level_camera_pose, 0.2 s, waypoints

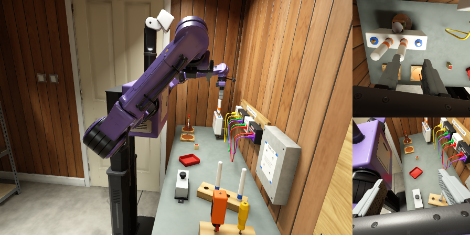R 59 63 673, 12 49 86, 99 0 -14, 94. L 363 296 1500, 4 100 -1, -21 0 -98, 40. Base. Camera 642, 1 30 95, 100 -5 0
R515516418512549586599500486094 L591574625504600499479500402040 B500500500

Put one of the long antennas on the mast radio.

L588572606519598494514491401040
